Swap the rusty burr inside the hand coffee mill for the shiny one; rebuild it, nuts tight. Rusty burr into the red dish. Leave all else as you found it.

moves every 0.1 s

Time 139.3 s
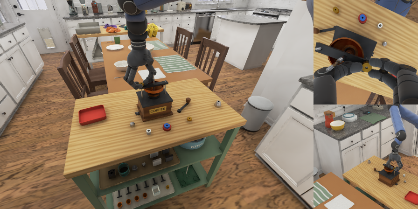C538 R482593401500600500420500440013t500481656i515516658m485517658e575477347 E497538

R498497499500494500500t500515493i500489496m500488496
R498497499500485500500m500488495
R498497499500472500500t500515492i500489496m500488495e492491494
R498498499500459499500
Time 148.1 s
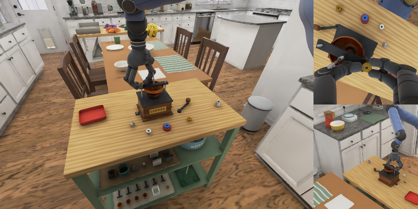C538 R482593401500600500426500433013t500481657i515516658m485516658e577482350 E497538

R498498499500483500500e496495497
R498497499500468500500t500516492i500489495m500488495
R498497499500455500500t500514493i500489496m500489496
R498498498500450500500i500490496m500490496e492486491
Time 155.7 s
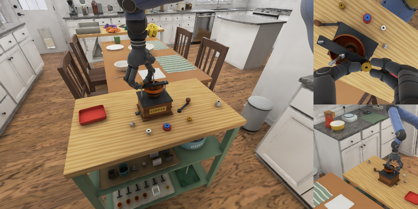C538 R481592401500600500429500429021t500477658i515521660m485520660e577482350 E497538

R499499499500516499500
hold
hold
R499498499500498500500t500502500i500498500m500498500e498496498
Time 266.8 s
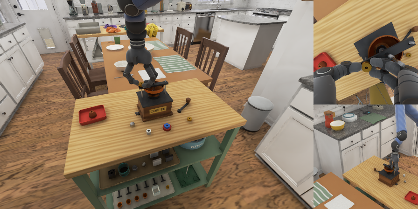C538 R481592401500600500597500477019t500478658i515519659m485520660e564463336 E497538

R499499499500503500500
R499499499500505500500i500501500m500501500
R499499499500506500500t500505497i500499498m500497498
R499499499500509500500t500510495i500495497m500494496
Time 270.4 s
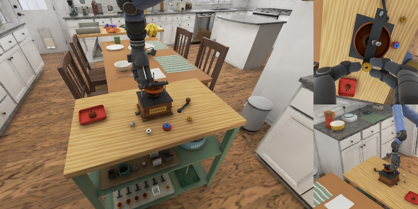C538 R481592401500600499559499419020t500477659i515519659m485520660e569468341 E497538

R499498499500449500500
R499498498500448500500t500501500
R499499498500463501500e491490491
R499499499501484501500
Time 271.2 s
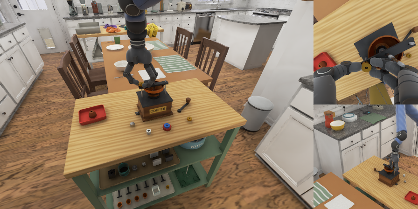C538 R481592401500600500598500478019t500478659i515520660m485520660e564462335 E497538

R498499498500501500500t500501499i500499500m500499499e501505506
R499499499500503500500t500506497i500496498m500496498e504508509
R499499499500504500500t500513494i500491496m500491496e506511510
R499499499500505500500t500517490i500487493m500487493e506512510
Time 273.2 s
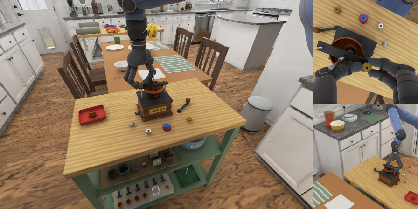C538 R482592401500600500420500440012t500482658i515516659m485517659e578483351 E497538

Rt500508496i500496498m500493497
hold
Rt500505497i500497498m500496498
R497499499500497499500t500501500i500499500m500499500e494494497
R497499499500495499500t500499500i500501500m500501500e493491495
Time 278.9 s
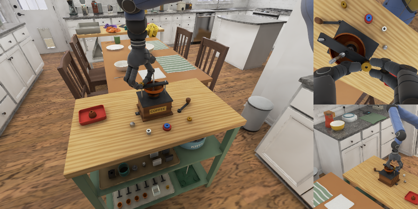C538 R481592401500600500438500422019t500478659i515519659m485520659e576480349 E497538

R499498499500453500500e492487492
R498498499500449500500
R498499499500449500500e490485490
R499499499500449500500
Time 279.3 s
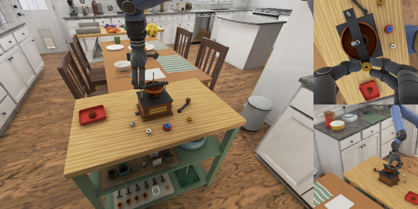C538 R481592401500600500506500400019t500478658i515519659m485520659e572474345 E497538

R499499499500449501500
R498498499500449501500e490486490
R499499499500449500500
R498498499501449500500
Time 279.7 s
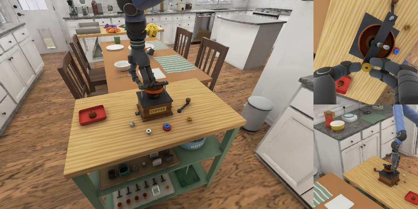C538 R481592401500600500573499432019t500478658i515519659m485520659e567467340 E497538

R499499498500448501500e488487488
R500498499500463501500
R499498499500484500500
hold
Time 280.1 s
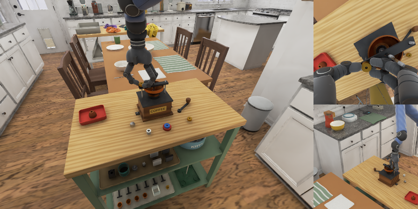C538 R481592401500600500597500478019t500478658i515519659m485520659e564462336 E497538

hold
hold
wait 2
R499500498
hold
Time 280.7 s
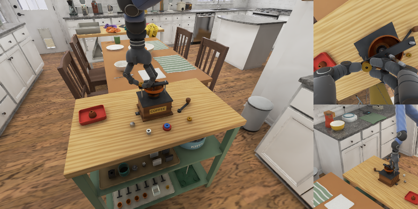C538 R481592401500600500597500477019t500478658i515519659m485520660e564462336 E497538

hold
hold
R499498499500501500500t500505501i500496501m500496501e503505505
R499498499500503500500e506509508
R499499499501504500500t500502499i500499499m500499499e507511510
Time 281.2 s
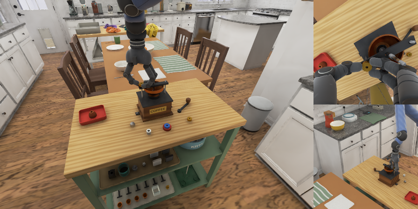C538 R481592401500600500597500476015t500481659i515518661m485518660e565464337 E497538

R500500499501506500500t500507495i500494496m500495496e507511509
R500500499500510500500t500513491i500489493m500490494
R500499499500516500500
R500498499500530500500t500514492i500489495m500490496
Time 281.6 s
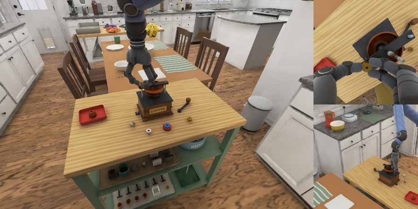C538 R481592400500600500592500461012t500482657i515517659m485516658e568467340 E497538

R500498499500543500500t500514493
R500498499500550500500m500492497
R500498499500551499500t500513494i500490496m500493497e507516513
R500499499500549499500t500512494i500491496m500494497
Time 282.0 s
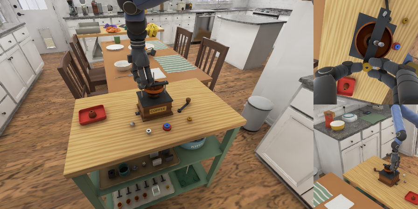C538 R481592401500600500547500412012t500482658i515516659m485515659e572474345 E497538

R500498498500546499500t500511494
R500499498500545500500t500509495i500492497m500495498e504510506
R500499498501547500500i500493497m500496498
R499498497501550499500t500508496e505512508
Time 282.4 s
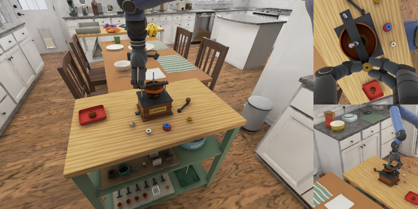C538 R481592401500600500480500402012t500481658i515517660m485516659e575478348 E497538

R499499497500551500500
R499499497500551500500i500494497e505515510
R499499497500538500500
R498499497500517499500
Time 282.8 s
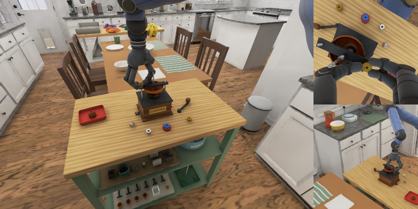C538 R482593401500600500423500437012t500481658i515516659m485516659e577483351 E497538

hold
hold
R498499498500499500500t500506497i500496498m500497499e498498499
R498499498501497500500t500502499i500499500m500499500e497494496
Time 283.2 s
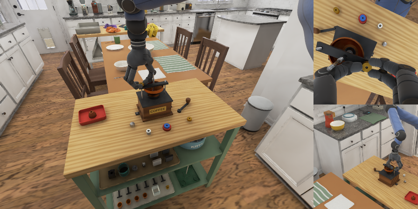C538 R482593401500600499421500439013t500481658i515516659m485516659e577483351 E497538

R498499498501495500500t500499500i500501500m500501500e497495497
R498499498500494500500t500498500i500502500m500503500
R498499499500490500500t500498500i500502500
R498499499500484500500
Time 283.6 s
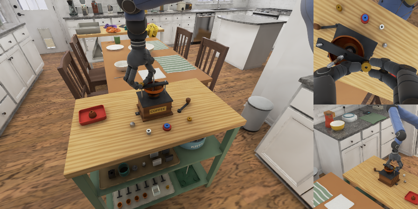C538 R481592401500600500427500432018t500478658i515518660m485518659e576481350 E497538

R498499499500470500500i500501500
R499499499500457500500e493488492
R499498499500450500500
R499498499500449500500
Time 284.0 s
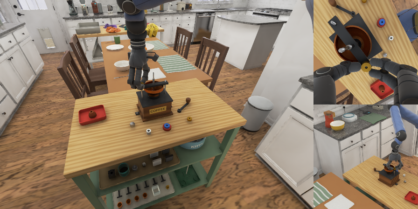C538 R481592401500600500476500403019t500477658i515519660m485519659e573476346 E497538

R499498499500449500500e491486490
R498499499500449501500
R498498499500450501500e489485489
R499499499500449500500t500501500i500501500m500501500
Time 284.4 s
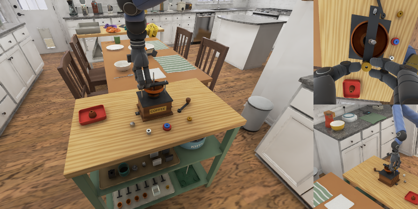C538 R481592401500600500540500409019t500477658i515519660m485519659e569469341 E497538

R499498499501449500500
R499499498500448500500
R499498498500452500500e487487489
R499499499500471500500
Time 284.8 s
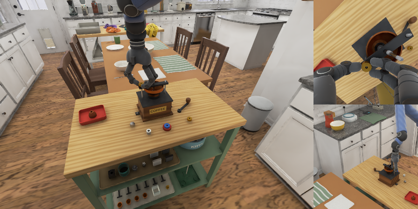C538 R481592400500600500595500470019t500478658i515520660m485520659e564463336 E497538

hold
R499499499500499501500m500501501
hold
hold
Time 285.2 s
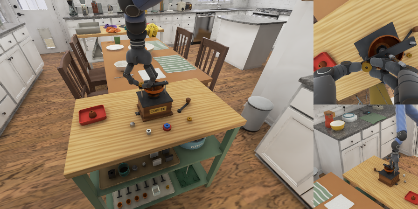C538 R481592401500600500598500478019t500478658i515520660m485520660e564462335 E497538

R499499499500502500500t500505500i500495500m500495500
R499499499500503499500t500504498i500497499m500497499e503508507
R499499499500504499500t500509495i500493497m500493496e506511510
R499499499500506500500t500515491i500489494m500489494e507511510
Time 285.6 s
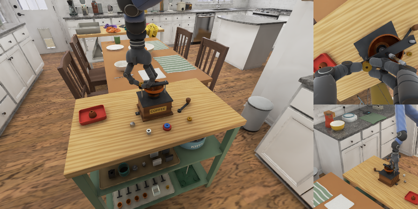C538 R481592401500600500597500474014t500481658i515518659m485518659e565464337 E497538

R499499499500510500500t500515491i500488494m500488494
R500498499500516500500t500515492i500488494m500488494
R500498499500530500500m500489495
R500498499501543500500t500513493i500489495m500490496
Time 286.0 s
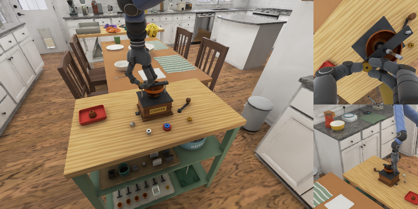C538 R481593401500600500586500449011t500482657i515516659m485516658e569468340 E497538

R500498499501550500500t500512494i500490496m500491497
R500498499500551500500t500511494i500491496m500492497e508517513
R500499498500551499500t500511494i500492496
R500499498500551499500t500510495i500493497m500494497
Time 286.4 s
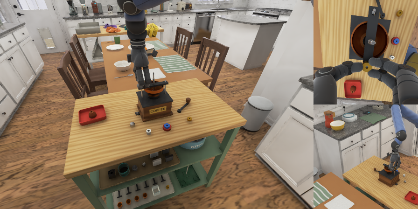C538 R481592401500600500529500404012t500482658i515516659m485516659e573474345 E497538

R500499498500550500500t500508495i500494497m500495497e506515510
R499499498500546500500t500508496m500495498e503508505
R499499497500544499500
R499499497500546499500m500495498
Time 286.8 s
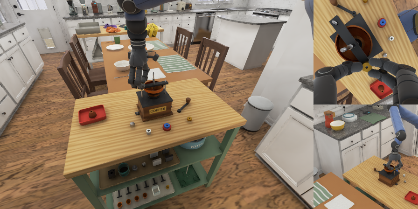C538 R481592401500600500460500408012t500481658i515516659m485516659e575479348 E497538

R498500497501549500500e505515510
R498499497501537500500
R498499498500517500500
hold
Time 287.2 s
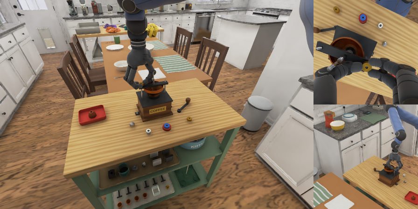C538 R481592401500600500420500440012t500481658i515516659m485516659e577483351 E497538

hold
R498499498500498500500t500506497i500496498m500497498
R498499498500496500500t500502499i500499499m500499499
R498499498500494499500t500499500i500501500m500501500
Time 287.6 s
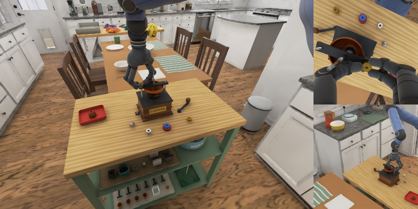C538 R482592401499600500421499439013t500481658i515517659m485516659e577483351 E497538

R498499498500493499500t500498500i500502500m500502500
R498499498500490500500t500498500i500502500m500502500
R498499499500484500500m500502500
R498499500500470500500
